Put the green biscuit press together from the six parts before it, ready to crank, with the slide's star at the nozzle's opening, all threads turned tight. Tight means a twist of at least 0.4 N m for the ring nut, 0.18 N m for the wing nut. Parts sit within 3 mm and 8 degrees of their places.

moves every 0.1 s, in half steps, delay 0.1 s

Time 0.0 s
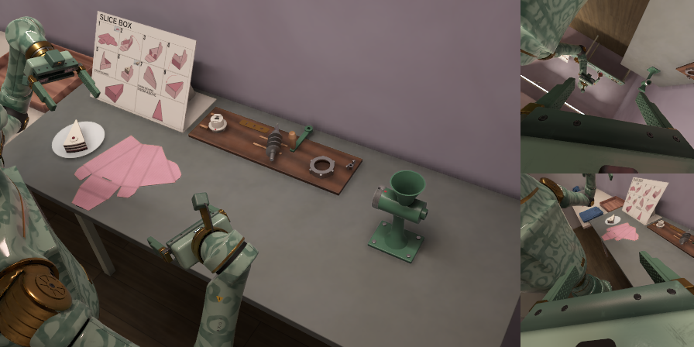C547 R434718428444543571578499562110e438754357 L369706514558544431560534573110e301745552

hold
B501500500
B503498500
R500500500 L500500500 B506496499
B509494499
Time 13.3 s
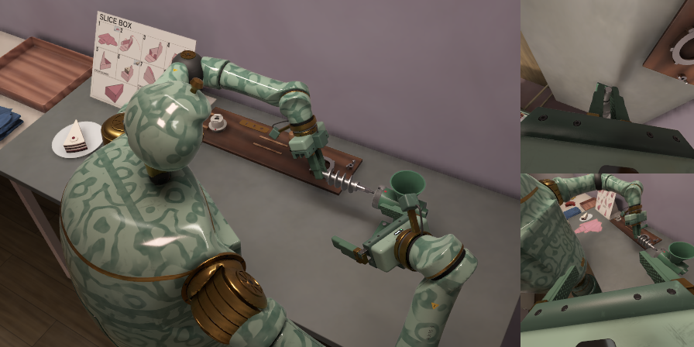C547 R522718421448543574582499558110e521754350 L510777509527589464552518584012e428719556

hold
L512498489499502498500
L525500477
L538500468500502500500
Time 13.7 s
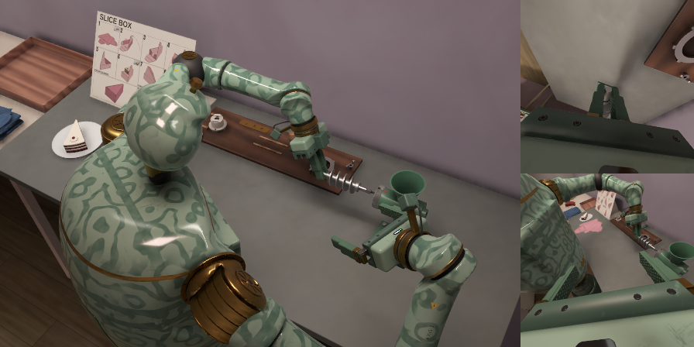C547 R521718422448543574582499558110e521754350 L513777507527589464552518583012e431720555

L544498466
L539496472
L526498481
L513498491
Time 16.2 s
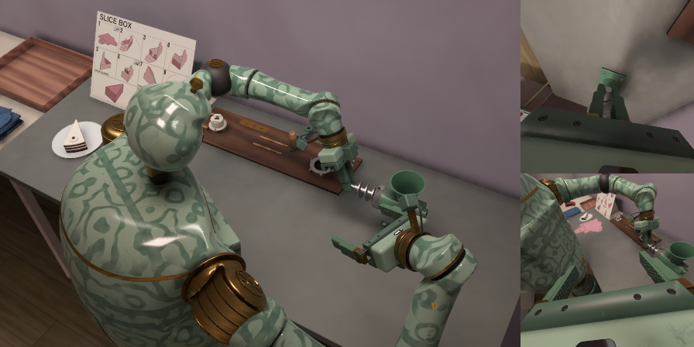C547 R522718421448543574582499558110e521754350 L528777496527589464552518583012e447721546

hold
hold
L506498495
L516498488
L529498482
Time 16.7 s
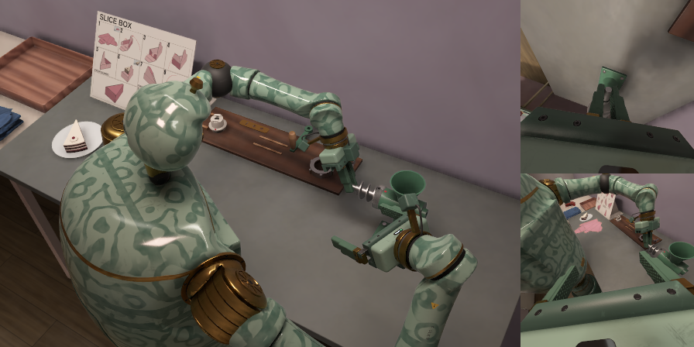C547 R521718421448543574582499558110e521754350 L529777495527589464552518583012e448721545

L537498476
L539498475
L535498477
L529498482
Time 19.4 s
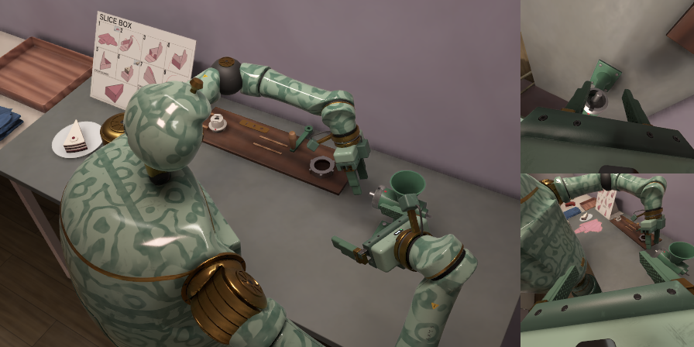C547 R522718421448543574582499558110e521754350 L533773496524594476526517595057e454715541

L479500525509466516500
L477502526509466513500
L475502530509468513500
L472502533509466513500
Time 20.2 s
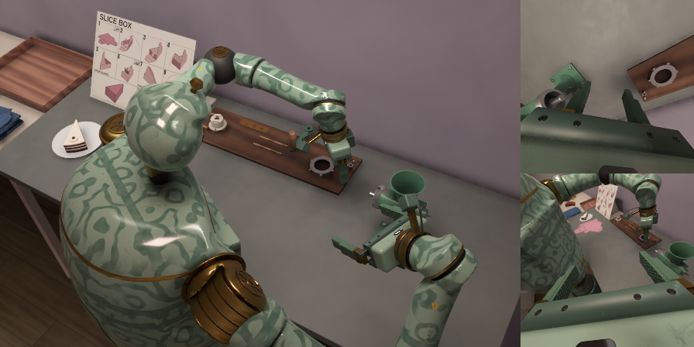C547 R522718421448543574582499558110e521754350 L521775510513599500473504596057e450709544

L463504544511464509500
L460506544510464507500
L458506545512464506500
L457506546512466506500
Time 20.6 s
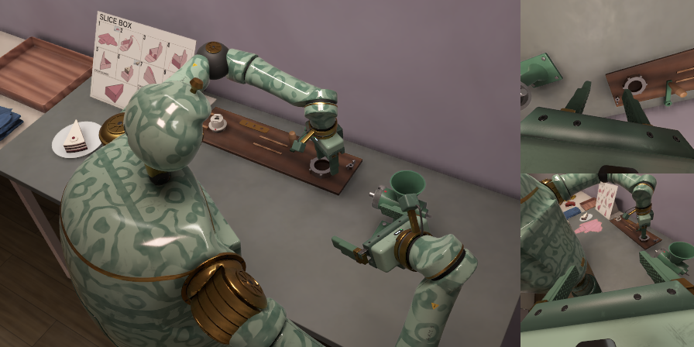C547 R522718421448543574582499558110e521754350 L513776520506599510448495585057e446708548

L455504550512466506500
L453506551514466505500
L451508552512464503500
L448508555512464503500
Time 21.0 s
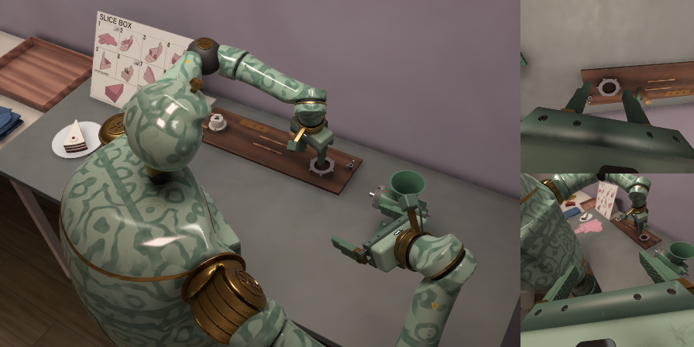C547 R522718421448543574582499558110e521754350 L503777531499598520428486568057e439707551

L446508556514466502500
L445508557514466502500
L443508558514464502500e466494515
L443508561516464501500
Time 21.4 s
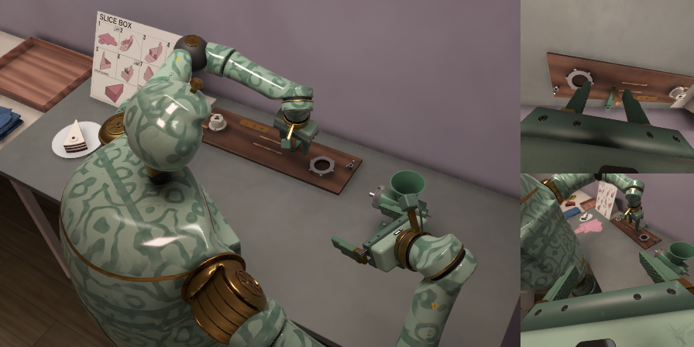C547 R522718421448543574582499558110e521754350 L491779544492596528413480545057e431706555

L442510559516466501500
L442510559514466499500
L440510560514466499500
L437510563516466498500
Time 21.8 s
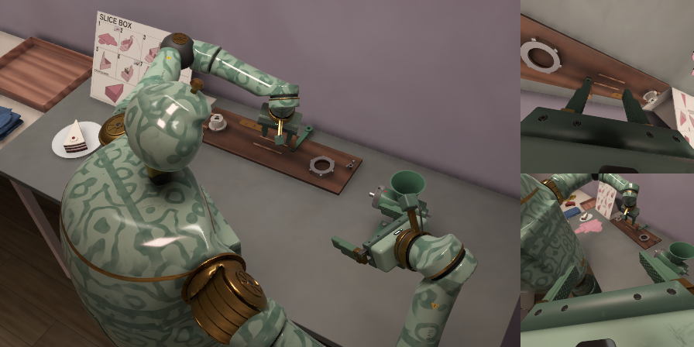C547 R522718421448543574582499558110e522754350 L478782557484592535404477518057e421707558

L438510562516466498500
L437512560516466498500
L437512560518466497500
L437512560518466497500
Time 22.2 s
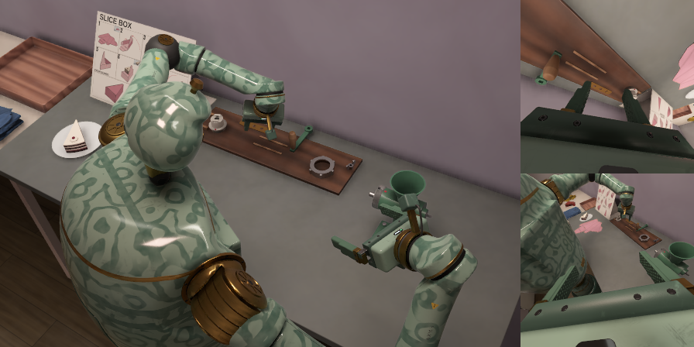C547 R522718421448543574582499558110e522754350 L465784570476588540403479490057e411709560

L438512557519466499500
L441514555519466499500
L443514554518468497500
L441514552518468497500
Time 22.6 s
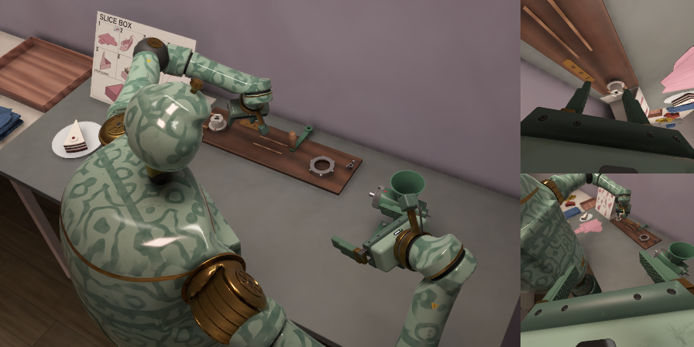C547 R522718421448543574582499558110e522754350 L452788583467583544408483464057e404711561

L445514550519468496500
L451514545519468496500e490506500
L455514540519468496500
L460514534518470497500
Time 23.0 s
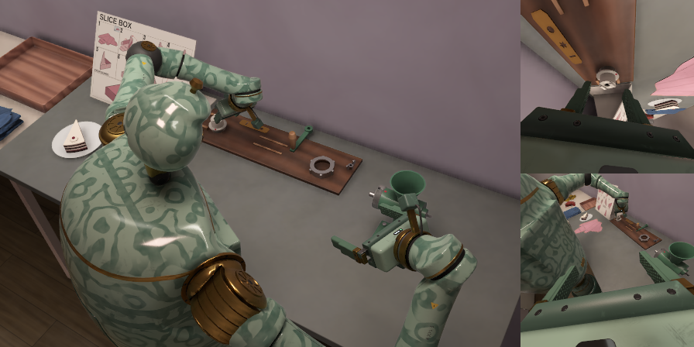C547 R522718421448543574582499558110e521754350 L441791593459578546420493441057e400713561

L465516527516472498500
L475514520512480499500
L483512514507490500500
L492506506504496499500
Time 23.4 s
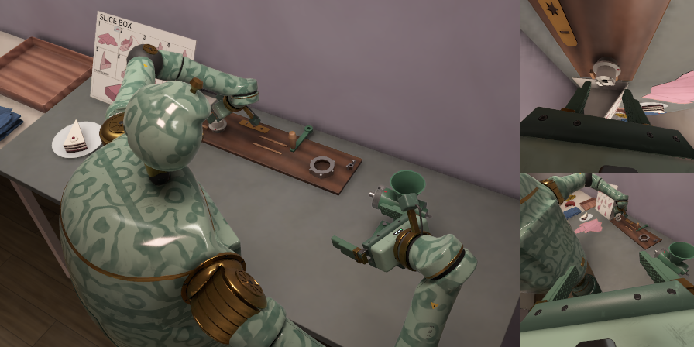C547 R522718422448543574582499558110e521754350 L435794598452575546430500429057e400715561

hold
L500500500
hold
L500502500
L500512507500498500500
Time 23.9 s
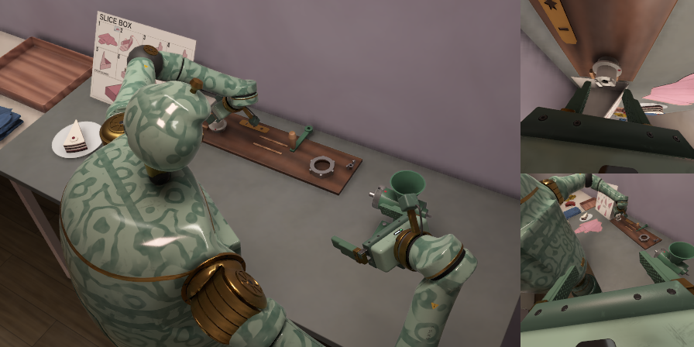C547 R522718421448543574582499558110e521754350 L435795598452574547430500428057e400716561

L499522513502494499500
L495526514
L491526511
L490520507
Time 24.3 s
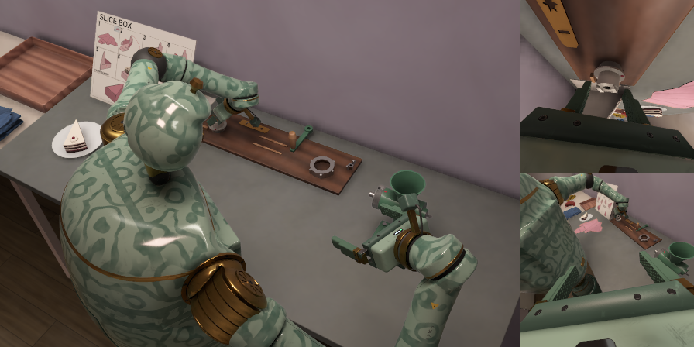C547 R522718422448543574582499558110e521754350 L434800600451574546432501426057e403718560

L494512505500500500500
hold
hold
L500498500500500500460
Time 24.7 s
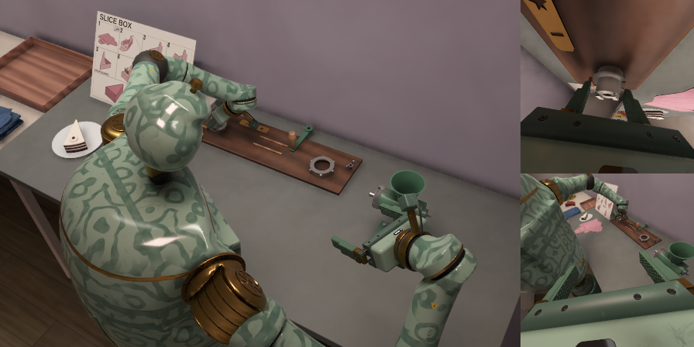C547 R522718421448543574582499558110e521754350 L433802601451574546432501426057e403719560

L500498500500500500460
L500500500500500500460
L500500500500500500490
L499500498500500500490
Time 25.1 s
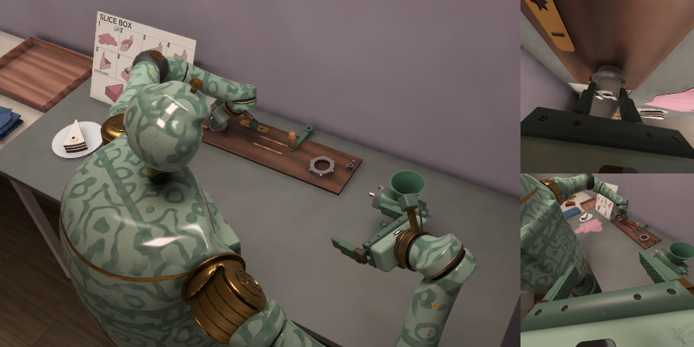C547 R522718421448543574582499558110e521754350 L433802601451574546432501426041e403719560

L499500498500500500490
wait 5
L500484500
L502470499497498500500
L509468486488494494500
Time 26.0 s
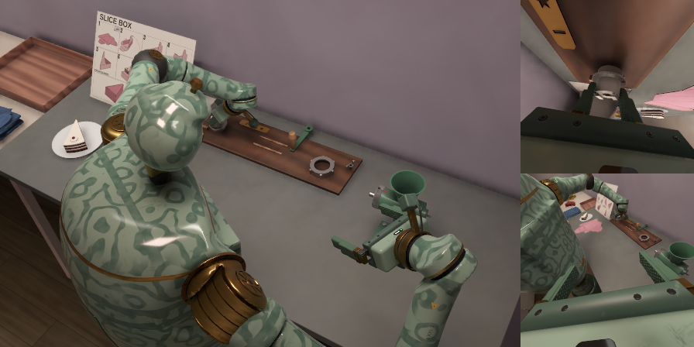C547 R522718422448543574582499558110e521754350 L434799601451575545433500426041e402718560

L520474473479488491500
L528478463475482489500
L537482456472480485500
L545484446471480487500
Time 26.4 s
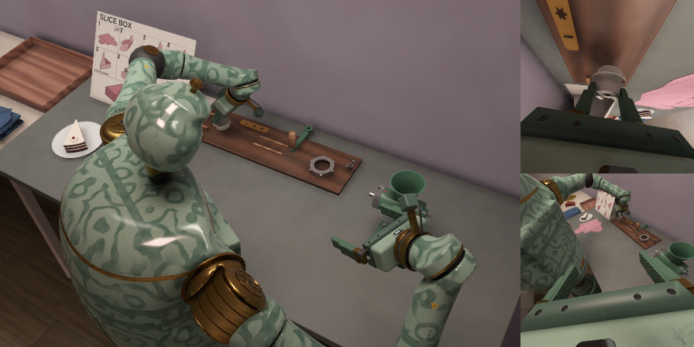C547 R522718422448543574582499558110e521754350 L439794594454585525441492419041e402716561

L550484439471482487500
L557486432471482487500
L562486426471480487500
L569486421471480487500
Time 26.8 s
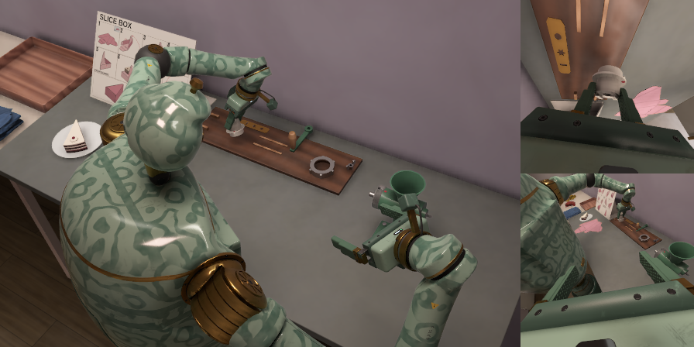C547 R521718421448543574582499558110e521754350 L452791579461592499451479415041e407716560

L572486419471480487500
L574486415469482485500
L574486415471482487500e534508495
L574486415472482488500
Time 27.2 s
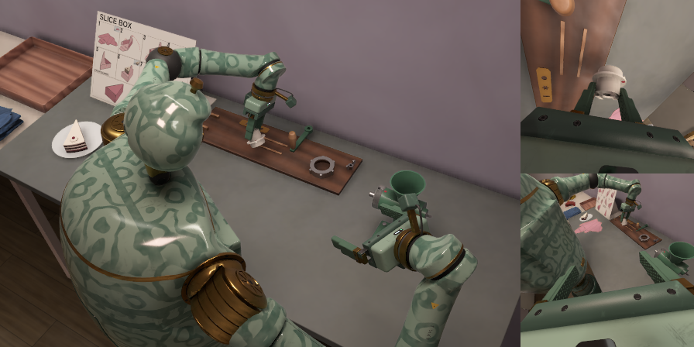C547 R521718421448543574582499558110e522754350 L467788561472593474460465415041e414718560

L576486414471482487500
L574488415471482487500
L576488414472482488500
L577486415472482488500
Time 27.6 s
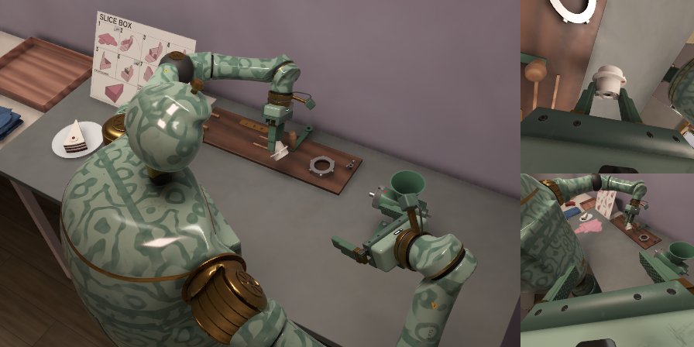C547 R521718421448543574582499558110e522754350 L484785543485586452467450420041e422722558

L577486415471482487500
L575486416471480487500
L576486418471480487500
L574486422471480487500
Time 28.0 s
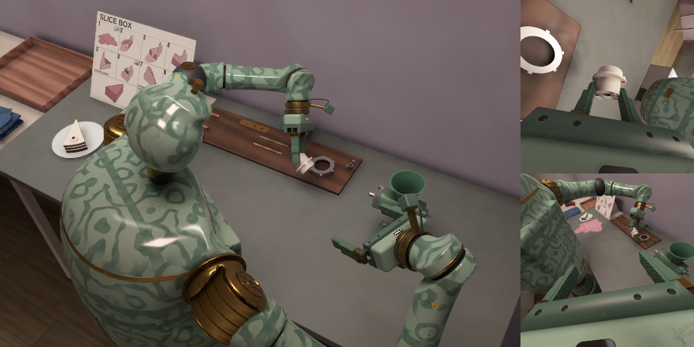C547 R521718421448543574582499558110e522754350 L500782524500575433472436429041e429730554

L571484424469480488500
L566486431469482488500
L562486436468482486500
L557486442468482486500
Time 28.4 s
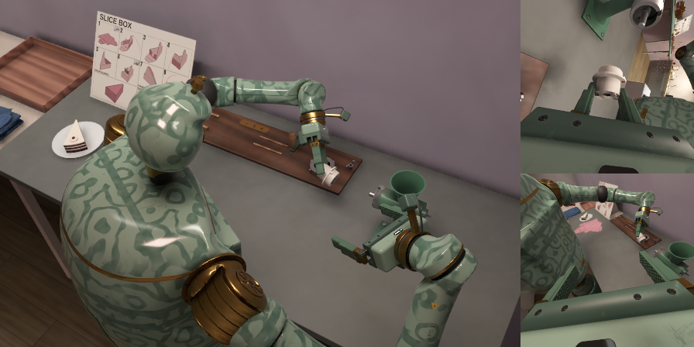C547 R522718421448543574582499558110e522754350 L515779509515556419474423442041e434738549

L550488449469482488500
L546490457470482489500
L539492465473486490500
L533494474483490493500
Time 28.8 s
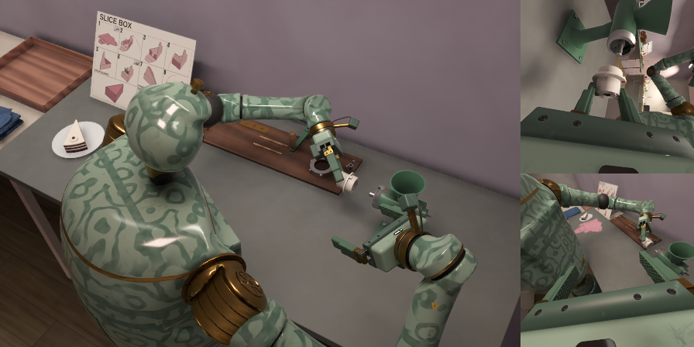C547 R522718421448543574582499558110e522754350 L525776499528535411473414457041e437746543

L526498481
L513500491499498498500
L504500495
hold
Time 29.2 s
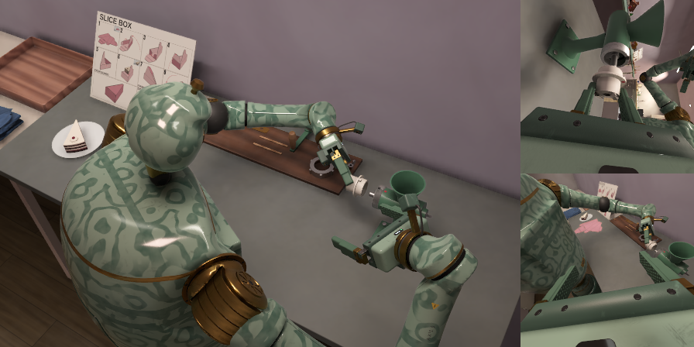C547 R522718421448543574582499558110e522754350 L529776497531532410472413460041e439748541

hold
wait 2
L503498488498502501500
L510496476498502504500
L521496470
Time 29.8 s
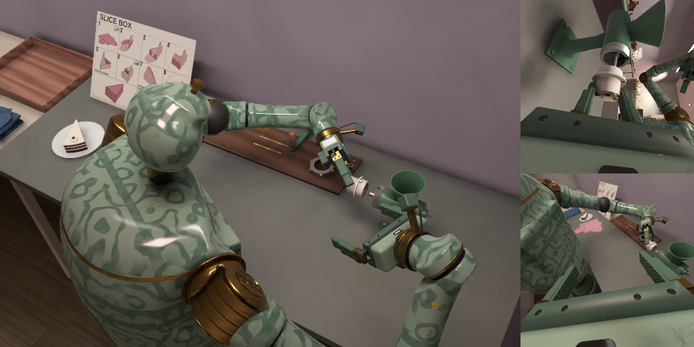C547 R521718422448543574582499558110e522754350 L530776494530531410473412461041e441748540

L529498472
L526500479
L518500487
L511498495
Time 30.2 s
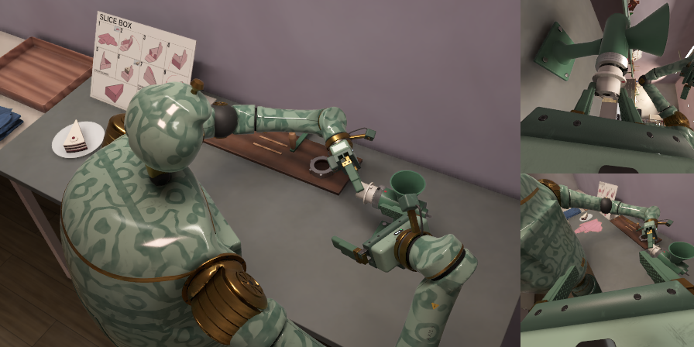C547 R522718421448543574582499558110e522754350 L535776490529532410474412461041e446748536

L506498495
hold
hold
hold
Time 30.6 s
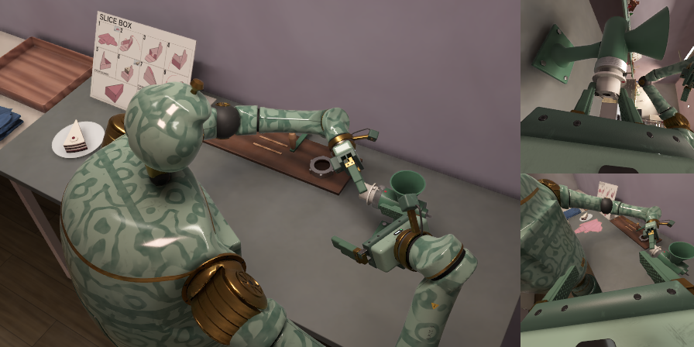C547 R522718421448543574582499558110e522754350 L536775489530531410474412461041e447747536

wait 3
L498500501
hold
hold
L502500499
L505500496
L510500493
L513500491
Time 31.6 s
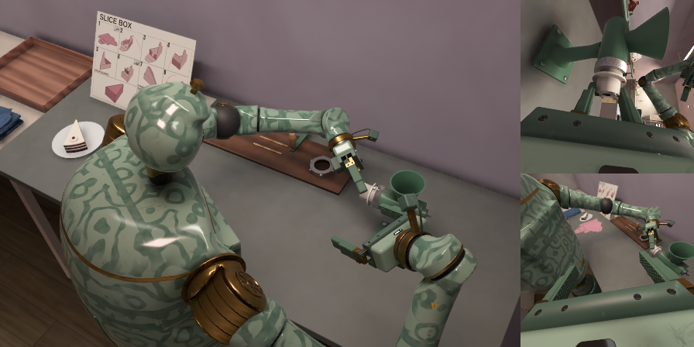C547 R521718421448543574582499558110e522754350 L537775489530531410474412461041e448747535

L511500492
L506500495
L503500498
hold
